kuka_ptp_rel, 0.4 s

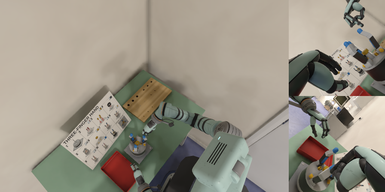R joints 32 26 -10 123 100 -113 22, 413 -94 1013, 7 16 -98, 38 91 18, 0, tips 18 37 68, 15 40 105, 5 37 62. L joints 44 62 -85 140 -21 -77 119, 379 94 955, 62 -32 -72, -64 32 -70, 24, tips 13 -21 104, 18 -58 105, 4 -58 105. Torso joints 283. Base. Camera 196 250 2086, 30 -44 -85, -84 -54 -1

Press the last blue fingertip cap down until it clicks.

R: PTP_REL {A1 -0.55, A2 -2.25, A3 -0.15, A4 -1.55, A5 -2.05, A6 -0.18, A7 -1.88}
L: PTP_REL {A1 -0.02, A2 -0.04, A3 -0.03, A4 -0.08, A5 -0.05, A6 0.03, A7 0.03}
L: GRIP(24.1)
